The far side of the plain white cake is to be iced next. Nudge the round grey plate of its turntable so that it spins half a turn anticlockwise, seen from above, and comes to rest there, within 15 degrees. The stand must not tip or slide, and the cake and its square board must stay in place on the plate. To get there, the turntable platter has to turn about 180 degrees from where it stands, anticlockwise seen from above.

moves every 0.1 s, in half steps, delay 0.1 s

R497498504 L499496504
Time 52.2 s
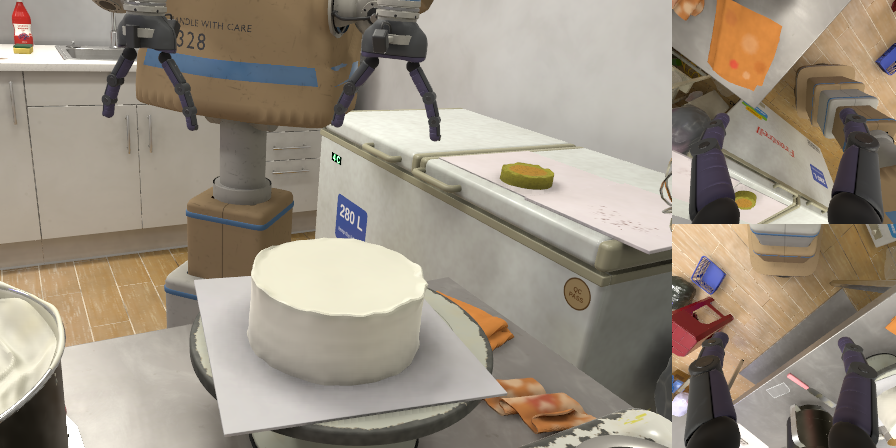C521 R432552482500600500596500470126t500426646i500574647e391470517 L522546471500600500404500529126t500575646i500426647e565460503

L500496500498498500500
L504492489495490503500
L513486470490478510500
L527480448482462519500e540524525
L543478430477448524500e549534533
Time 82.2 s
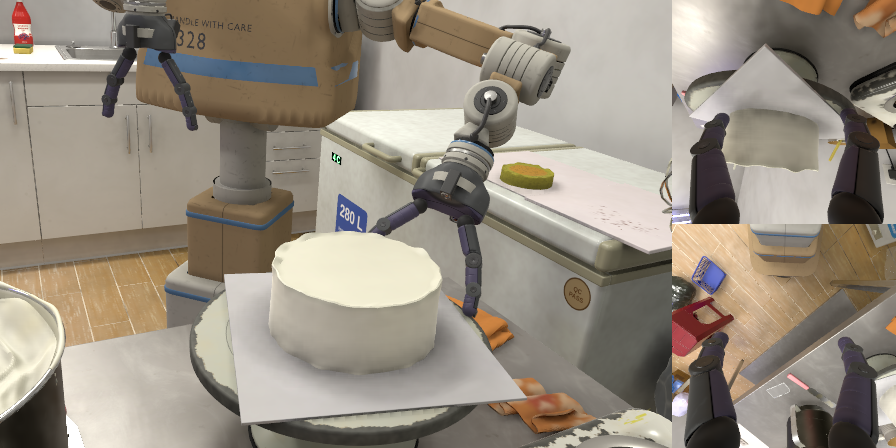C521 R432552482500600500596500470126t500426646i500574647e391470517 L529578410461575447588513454126t500575646i500426647e579522497

L495492503
L497490504t500499500
L497490504
hold
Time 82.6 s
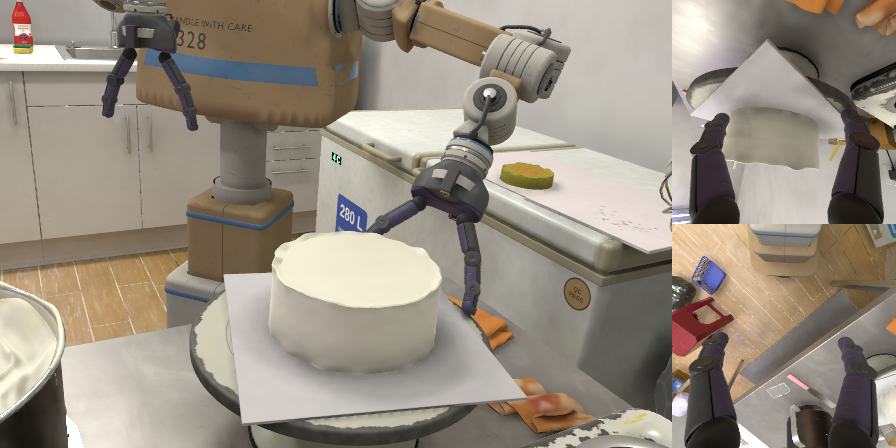C521 R432552482500600500596500470126t500426646i500574647e391470517 L529578410461576448588514454126t500576646i500426647e579522496

L499492504
L499482504
L501472504
L512466512
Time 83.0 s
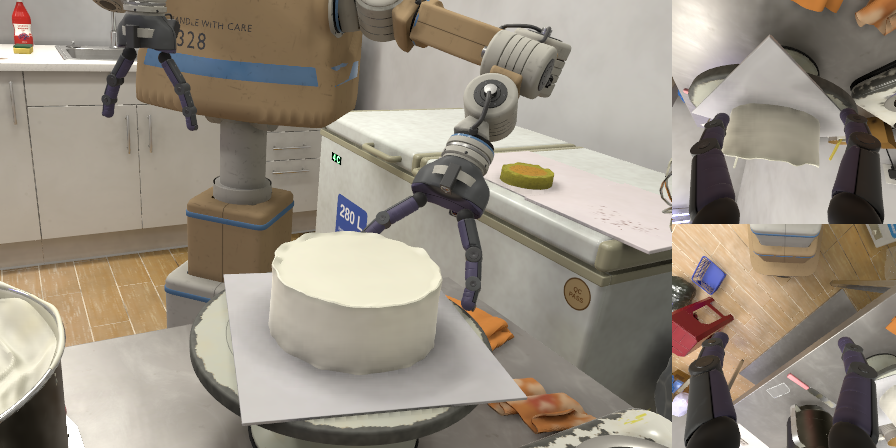C521 R432552482500600500596500470126t500426646i500574647e391470517 L529576410460575448588514454126t500575646i500426647e579522496

L526462523
L544448536
L559432545
L564426550
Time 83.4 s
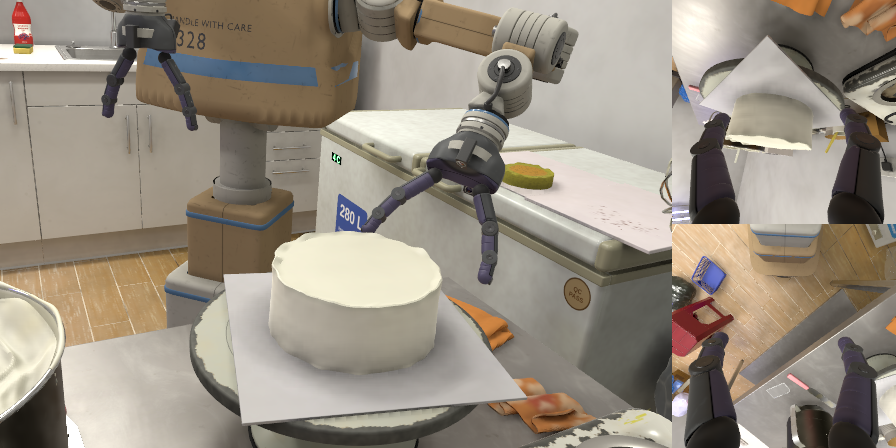C521 R432552482500600500596500470126t500426646i500574647e391470517 L534568414461575447588514454126t500575646i500426647e583516501

L561430547
L546446537
L530464524
L514482513
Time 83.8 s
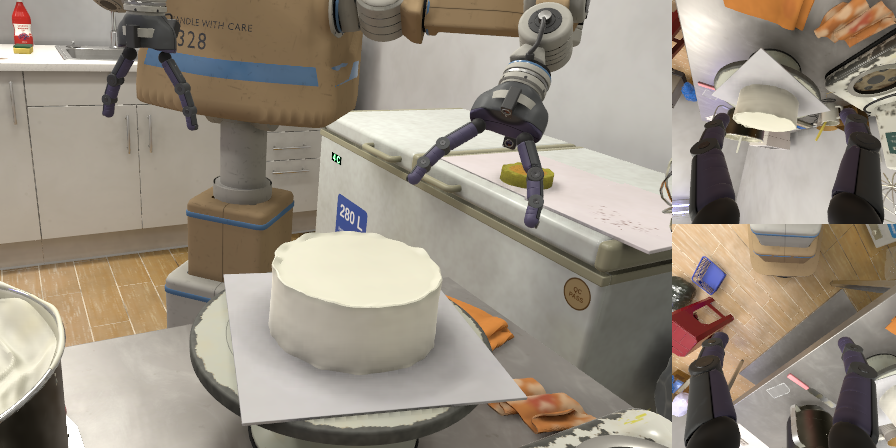C521 R432551482500600500596500470126t500426646i500574647e391470517 L547554423461575447588514454126t500575646i500426647e589504512

L503492507
hold
hold
hold
